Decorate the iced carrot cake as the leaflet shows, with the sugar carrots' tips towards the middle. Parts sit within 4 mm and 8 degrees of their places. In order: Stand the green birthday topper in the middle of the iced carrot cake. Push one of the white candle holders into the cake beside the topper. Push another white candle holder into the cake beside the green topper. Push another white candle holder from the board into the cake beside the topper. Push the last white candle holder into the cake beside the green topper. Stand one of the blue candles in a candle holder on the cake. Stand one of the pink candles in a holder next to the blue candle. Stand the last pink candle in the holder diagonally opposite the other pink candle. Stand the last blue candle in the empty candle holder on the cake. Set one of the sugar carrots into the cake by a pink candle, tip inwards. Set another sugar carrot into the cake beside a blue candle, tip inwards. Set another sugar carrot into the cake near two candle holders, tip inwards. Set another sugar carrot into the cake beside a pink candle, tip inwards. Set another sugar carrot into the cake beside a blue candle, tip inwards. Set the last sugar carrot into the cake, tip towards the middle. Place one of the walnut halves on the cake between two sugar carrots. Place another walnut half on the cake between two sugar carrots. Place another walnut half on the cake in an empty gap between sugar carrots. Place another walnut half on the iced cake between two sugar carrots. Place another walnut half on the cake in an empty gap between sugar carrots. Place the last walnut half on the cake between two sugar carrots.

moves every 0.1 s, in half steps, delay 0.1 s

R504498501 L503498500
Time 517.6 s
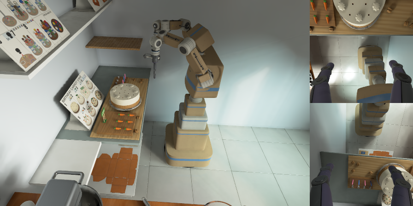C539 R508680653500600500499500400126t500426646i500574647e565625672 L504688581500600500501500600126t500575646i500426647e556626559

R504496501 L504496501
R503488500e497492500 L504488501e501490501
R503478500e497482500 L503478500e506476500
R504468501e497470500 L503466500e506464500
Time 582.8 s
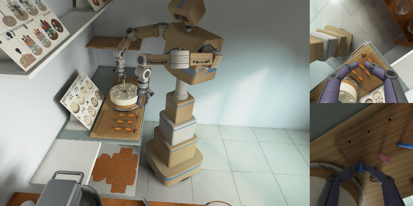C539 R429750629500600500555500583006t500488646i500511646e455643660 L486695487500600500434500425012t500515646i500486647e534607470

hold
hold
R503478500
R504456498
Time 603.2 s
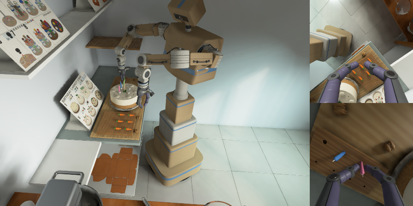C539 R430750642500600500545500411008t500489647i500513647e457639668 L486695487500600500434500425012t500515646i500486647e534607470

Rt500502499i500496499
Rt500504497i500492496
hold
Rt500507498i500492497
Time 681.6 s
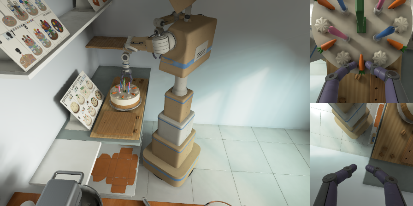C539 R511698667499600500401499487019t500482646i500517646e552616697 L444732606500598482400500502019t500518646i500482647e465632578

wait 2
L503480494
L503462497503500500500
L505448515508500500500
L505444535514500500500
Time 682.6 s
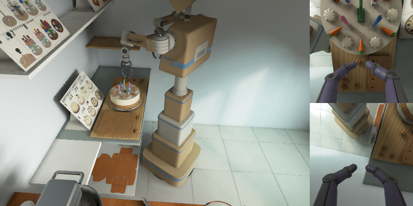C539 R511698667499600500401499487019t500482646i500517646e552616697 L445718616500600495400500503020t500518646i500482647e458621574

L502484513
L503492503
L503496497
hold
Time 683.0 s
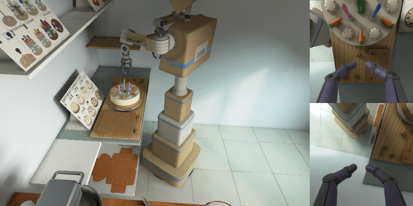C539 R511698667499600500401499487019t500482646i500517646e552616697 L445715621500600500400500502020t500518646i500482647e457619574

B499500501
B491496506
B479491514
B471488519
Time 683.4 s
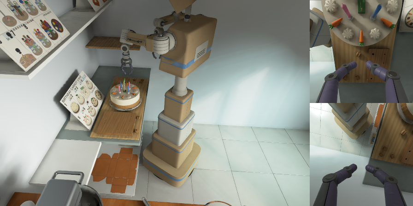C539 R511698667500600500401500487019t500482646i500517646e553616697 L445715620500600500400500501020t500518646i500482647e459619573

B473489517
B485494510
hold
hold
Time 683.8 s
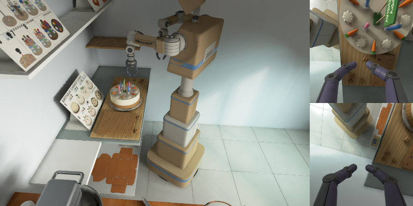C539 R520697661498600500402499482019t500482646i500517646e558616694 L456714611499600500400499497020t500518646i500482647e469619566

hold
hold
hold
hold
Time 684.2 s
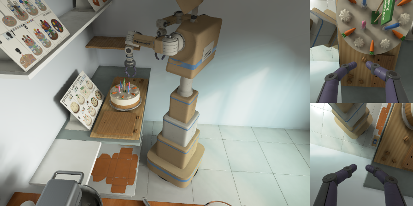C539 R517698662500600500402500482019t500482646i500517646e557616694 L453715612500600500400500497020t500518646i500482647e469619566

hold
hold
L500476497t500505500i500496500
L504456490500504500500t500513500i500488500
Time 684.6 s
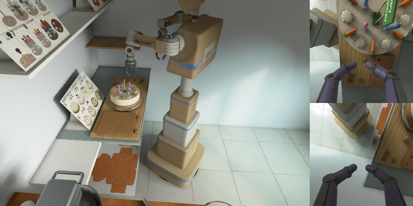C539 R518698662499600500402499482019t500482646i500517646e557616694 L454715612500600500400500497020t500518646i500482647e469619566

L510456454497528500500
L516472413494554500500t500507500
L518484382494574500500
R501496496 L521492368493584502500
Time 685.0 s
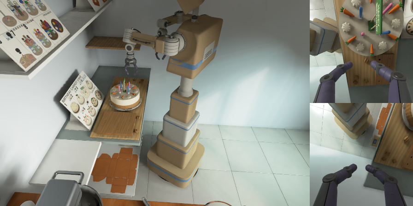C539 R518698662499600500402499482019t500482646i500517646e557616694 L456708604499600498401499515043t500531646i500471647e463612558

L522498364493588502500i500499500
L524500362492588503500
L525502361492586503500
L524508368493576504500e486504398
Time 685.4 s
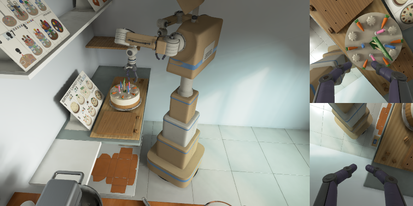C539 R518698662499600500402499482019t500482646i500517646e557616694 L460707574494600496433499575045t500531646i500470647e454605531

L522526372496556504500e492536390
L523546375497536503500e501556383
L520560381497518500500e513566379
L520568386499506499500e527564385
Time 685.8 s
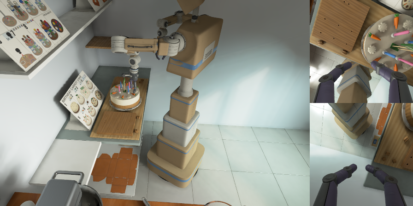C539 R518698662499600500402499482019t500482646i500517646e557616694 L463714548490599497464499593045t500531646i500470647e454615507

L520570389e541558384
L520572389
L520572389e558536395
L520570392
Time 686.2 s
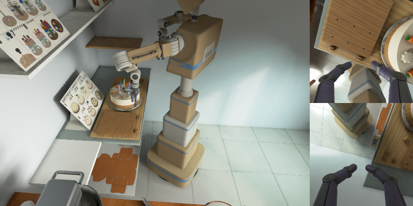C539 R518698662499600500402499482019t500482646i500517646e557616694 L467730524491600496465501594045t500531646i500469647e463625484

L519568391
L517568392501502501500e550512442
L516566399
L516560413
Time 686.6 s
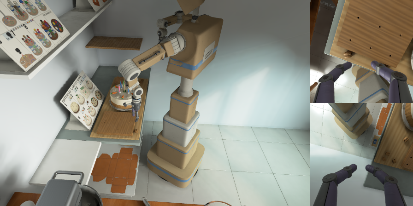C539 R518698662499600500402499482019t500482646i500517646e557616694 L470743504491600495465501594045t500531646i500469647e471627474

L511550445
L508538477e504524504
L504520496e504520504
Le501508501
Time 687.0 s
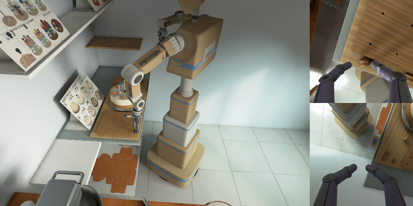C539 R518698662499600500402499482019t500482646i500517646e557616694 L471754491491600496466500594045t500531646i500469647e474631472

hold
hold
hold
hold
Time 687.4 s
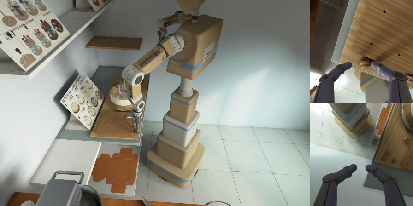C539 R518698662499600500402499482019t500482646i500517646e557616694 L471755491491600496465500594045t500531646i500469647e475632472

L503498503
L503498506
hold
hold
L501496501
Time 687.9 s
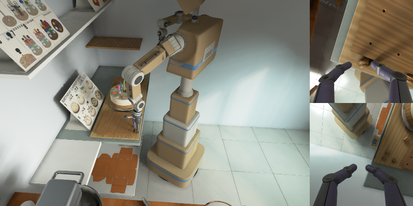C539 R518698662499600500402499482019t500482646i500517646e557616694 L471755492491599496466500594045t500531646i500469647e474633472

hold
L501494501500502500500
L503486503500508500500
L503478506500518503500
L502480510500534503500
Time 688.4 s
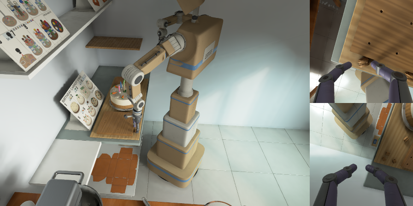C539 R518698662499600500402499482019t500482646i500517646e557616694 L471753493490599497471500596045t500531646i500469647e475631471

L499492513499546501500
L499508510500536500500
L500518506500518500500
L503514503500508500500
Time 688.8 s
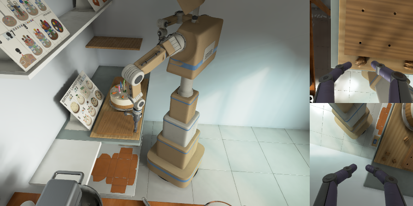C539 R518698662499600500402499482019t500482646i500517646e557616694 L471754495489599499494500600045t500531646i500469647e475631471

hold
hold
L503494500
L503480503
L502468513
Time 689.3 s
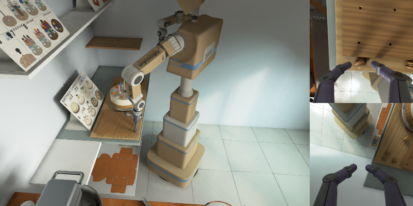C539 R518698662499600500402499482019t500482646i500517646e557616694 L471755495489599499496500600045t500531646i500469647e474633472

L505476547500498500500
L506490580500496500500
L505496610
L507496617500498500500
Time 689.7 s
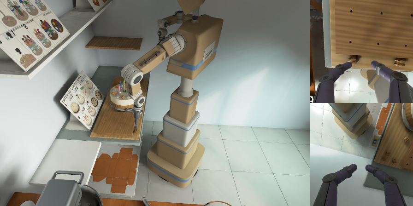C539 R518698662499600500402499482019t500482646i500517646e557616694 L471751503489599500495500600045t500531646i500469647e472632474

L507498614500498500500e461538584
L506502595
L504512562500498500500
L505520530
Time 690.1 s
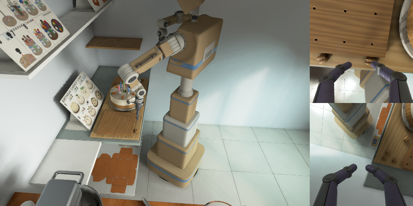C539 R518698662499600500402499482019t500482646i500517646e557616694 L472751526489599500494500600045t500531646i500469647e466640489

L504516510
hold
hold
hold
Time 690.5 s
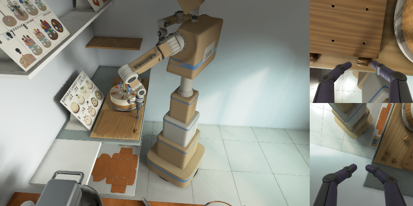C539 R518698662499600500402499482019t500482646i500517646e557616694 L473755530489599500493500600045t500531646i500469647e465643494

L503500500500502500500t500497499i500504499
L504504501500508500500t500496499i500506499
L506506503500512500500t500498500i500503500
L506506506499512501500t500501501i500499501
L504508504499510501500
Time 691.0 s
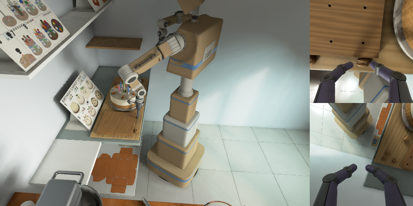C539 R518698662499600500402499482019t500482646i500517646e557616694 L473756530490599500498500600038t500528645i500474646e465644494

L503510503500506500500
L503510500
L503508500500502500500
L503508500
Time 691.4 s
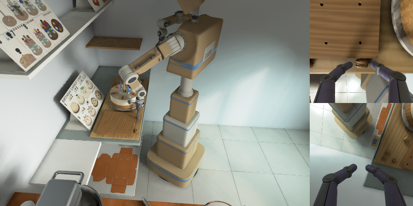C539 R518698662499600500402499482019t500482646i500517646e557616694 L473758531490599500502500600041t500530646i500472647e466645496

L503510500
L503508500
L503496500
hold
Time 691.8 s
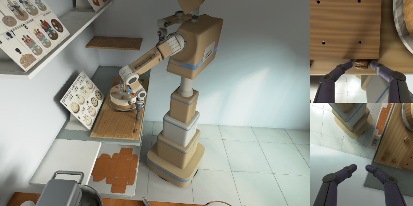C539 R518698662499600500402499482019t500482646i500517646e557616694 L473760531489599500503500600041t500529646i500471647e466646496

hold
hold
L503498500
hold
Lt500494500i500506500
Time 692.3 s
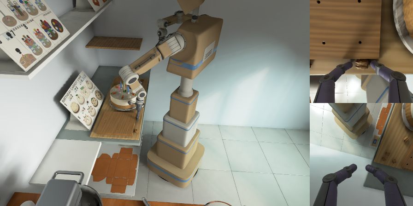C539 R518698662499600500402499482019t500482646i500517646e557616694 L473760530489599500503500600042t500530646i500471647e466646496

hold
Lt500494500
Lt500494499i500506499
Lt500494499i500507499
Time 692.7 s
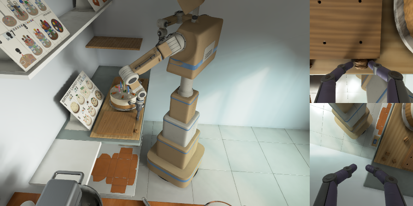C539 R518698662499600500402499482019t500482646i500517646e557616694 L473760530489599500503501600033t500523646i500474647e466646496

Lt500494500
Lt500499500i500503499
Lt500498499i500506498
Li500507498
Lt500496499i500507499
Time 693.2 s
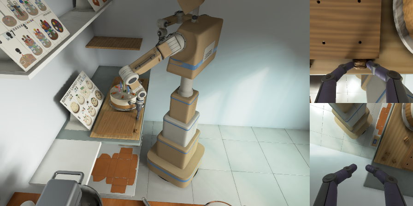C539 R518698662499600500402499482019t500482646i500517646e557616694 L473760530489599500503500600028t500520646i500476647e466646496

hold
hold
hold
L503476500
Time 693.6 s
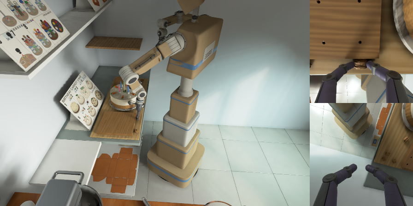C539 R518698662499600500402499482019t500482646i500517646e557616694 L473760530489599500503500600027t500520646i500477647e466646496

L500454500500502500500t500497499i500506499
L482438502500506500500i500505499
L458430504500512500500
L431420506500518500500
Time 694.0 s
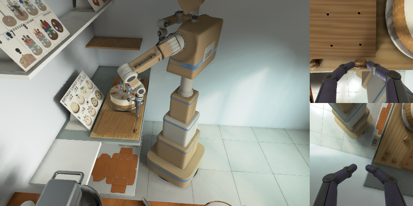C539 R518698662499600500402499482019t500482646i500517646e557616694 L470751531489599501506500600027t500520646i500477647e465642493

L411416506500524500500
L400410509499528499500i500504499
L398412514499530499500
L398426535500530500500
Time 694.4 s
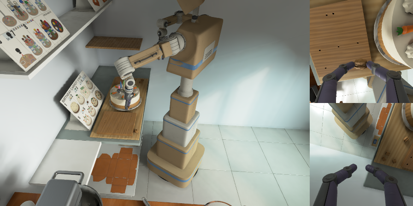C539 R518698662499600500402499482019t500482646i500517646e557616694 L449731533490599503526500597027t500520646i500477647e461626489

L398444558500530500500t500497499
L404466586499530501500
L419484602499528501500e465498618
L457494609499522501500
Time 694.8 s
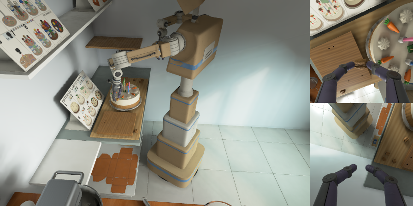C539 R518698662499600500402499482019t500482646i500517646e557616694 L431724546491599505544499590027t500520646i500477647e457624498

L495498598499514501500
L517512563
L516522532
L510518510
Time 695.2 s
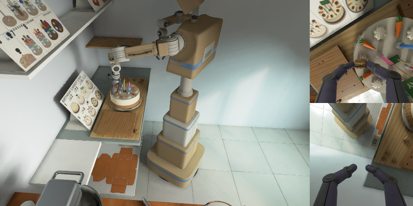C539 R518698662499600500402499482019t500482646i500517646e557616694 L429726563492600505551500586027t500520646i500477647e454625517

L506506503
hold
hold
hold
L504500498501502501500
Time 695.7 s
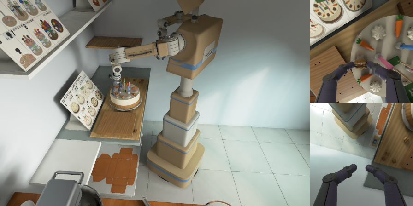C539 R518698662499600500402499482019t500482646i500517646e557616694 L430728564491599505551500586027t500520646i500477647e454627519

L504504498
L504506498500504500500
L503506500
L503506500500504500500
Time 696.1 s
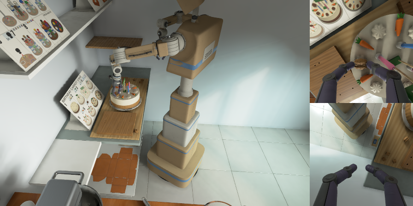C539 R518698662499600500402499482019t500482646i500517646e557616694 L430729563491599506552500585027t500520646i500477647e454627519

L504504501t500498499i500503499
Lt500499500i500501500
Lt500501500i500499500
L503498500t500503500i500497500
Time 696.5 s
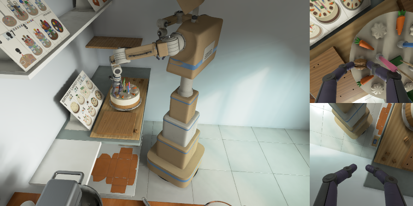C539 R518698662499600500402499482019t500482646i500517646e557616694 L430731564491599506554500584028t500521646i500476647e454628519

Lt500505500i500495500
hold
Lt500504500i500499500
hold
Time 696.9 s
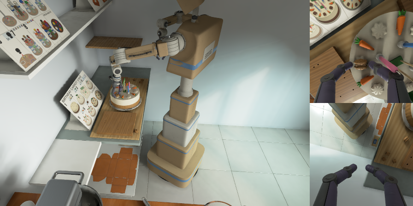C539 R518698662499600500402499482019t500482646i500517646e557616694 L430731564491599506554500584038t500526646i500472647e454628519

Li500502500
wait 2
L504478498
L501458496t500504500i500496500
L489442473
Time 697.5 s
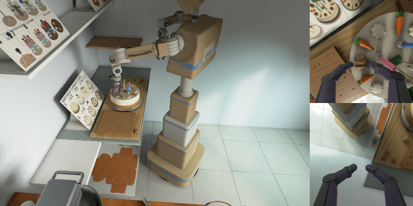C539 R518698662499600500402499482019t500482646i500517646e557616694 L430729564491599506554500584038t500527646i500473647e454628519

L483442448499498499500
L508454422499492499500i500499499
L546470408497486497500
L576484403498482496500
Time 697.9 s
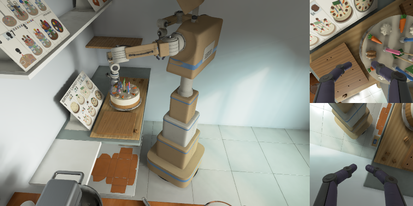C539 R518698662499600500402499482019t500482646i500517646e557616694 L431718549491600505549500587045t500531646i500470647e455620503

L588494407498480496500
L590508412497478494500
L587522409497478494500
L577542410497478494500
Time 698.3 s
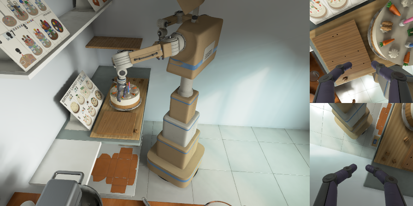C539 R518698662499600500402499482019t500482646i500517646e557616694 L446719533493600503538500593045t500531646i500470646e460620488

L569558411498478493500
L557568417500480494500
L555576414498480496500
L550576418500480497500
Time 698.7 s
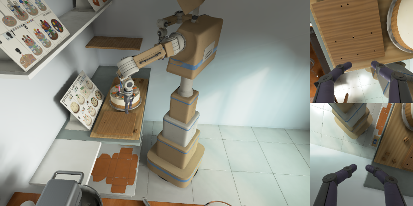C539 R518698662499600500402499482019t500482646i500517646e557616694 L459732514497600501523500597045t500531646i500470646e468623476

L552578417500480497500e517518485
L548570424500482497500
L541562437500484497500
L527550460501490499500
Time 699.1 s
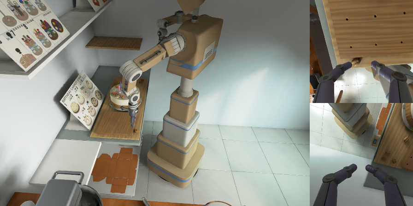C539 R518698662499600500402499482019t500482646i500517646e557616694 L469748498500600499510501600045t500531646i500470646e472627473

L514536483
L507520496
hold
hold
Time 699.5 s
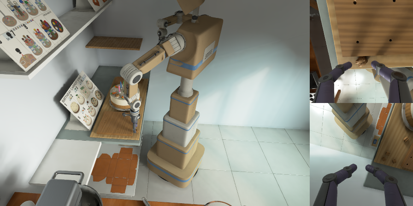C539 R518698662499600500402499482019t500482646i500517646e557616694 L471755494500600500507500600045t500531646i500470646e472632474

hold
L501500501t500497499i500503499
L501504501t500496499i500505499
L503508503499498501500t500498500i500502500
L503508503i500499501
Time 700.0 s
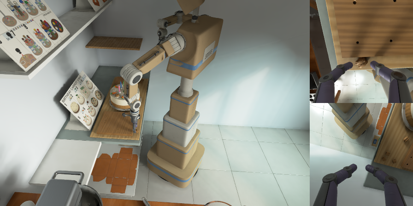C539 R518698662499600500402499482019t500482646i500517646e557616694 L471756494500600500507500600039t500528646i500473646e472632474

L501508501
L501508501
L503508500
L503508500
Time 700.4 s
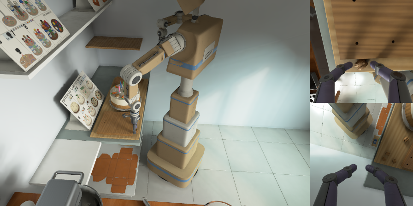C539 R518698662499600500402499482019t500482646i500517646e557616694 L471759495500600500506500600041t500529646i500472647e472634476

L503510500
L503508500
L503496500
Lt500501500
